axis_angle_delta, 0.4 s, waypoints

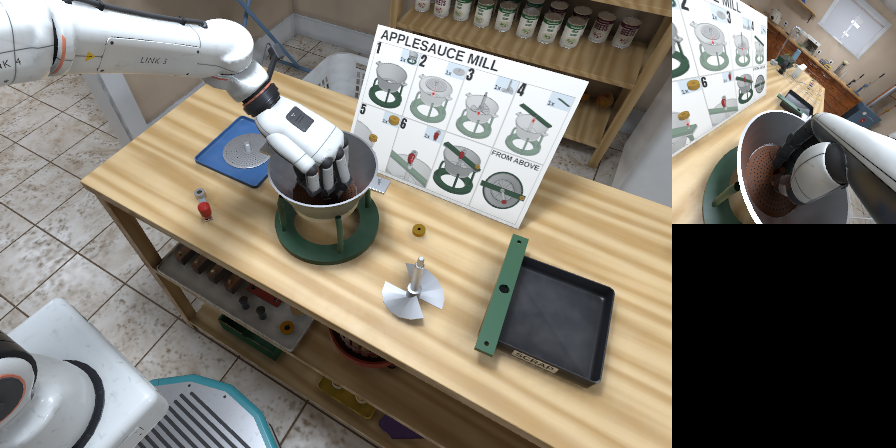R 632 -80 117, 1 -6 -100, 20 -98 6, 7, tips 22 50 177, 34 79 178, 9 79 178, -14 57 94, -30 56 84. Base. Camera 212 -464 729, 46 40 -79, 62 -79 -3

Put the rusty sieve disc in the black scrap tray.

position: 0.0 0.0 1.8; rotation: 0.26 0.07 -0.96 0.9; gripper: 0.0; thumb: 0.1 1.5 -0.4; index: -0.1 -0.6 -0.2; middle: 0.0 -0.8 -0.3; ring: 0.0 0.0 -0.7; little: 0.1 0.1 -0.6
base: 0.0 0.0 0.0
